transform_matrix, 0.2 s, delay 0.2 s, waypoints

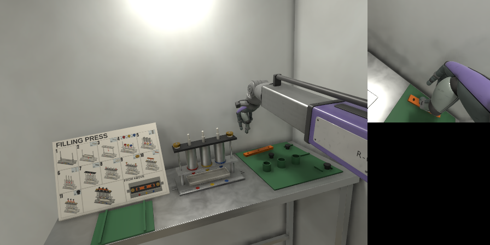R 860 -25 1018, 0 0 -100, 100 6 0, 16, tips 15 23 122, 15 72 123, 6 36 87, -9 31 78, -18 32 70. Base. Camera 8 356 1366, 95 -12 -29, -16 -98 -14
matrix: -0.059 0.998 -0.001 0.860 0.998 0.059 0.003 -0.025 0.003 -0.001 -1.000 1.018; gripper: 0.016; thumb: 0.015 0.023 0.122; index: 0.015 0.072 0.123; middle: 0.006 0.036 0.087; ring: -0.009 0.031 0.078; little: -0.018 0.032 0.070
base: 0.000 0.000 0.000

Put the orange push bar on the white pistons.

matrix: -0.102 0.995 -0.002 0.876 0.995 0.102 0.003 -0.071 0.003 -0.002 -1.000 0.983; gripper: 0.017; thumb: 0.015 0.022 0.122; index: 0.014 0.073 0.123; middle: 0.007 0.036 0.086; ring: -0.009 0.031 0.077
base: 0.001 0.000 0.000
